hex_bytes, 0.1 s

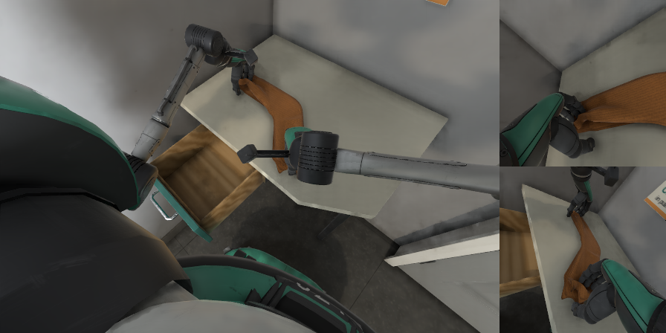R 67 460 264, 0 100 1, 7 -1 100, 39, tips 15 20 124, 21 74 126, 4 74 125, -12 74 122, -28 77 109. L -53 465 543, 0 100 0, -46 0 -89, 51, tips 14 -16 125, 21 -82 125, 4 -82 125, -12 -78 121, -27 -80 110. Base. Camera 1262, -6 87 48, 100 7 0

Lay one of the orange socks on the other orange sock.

80080080080080080092A80080080080080080080080080080080080080080080080080080080080080074A8008008007F380A80D800800800800800800800800800800800800
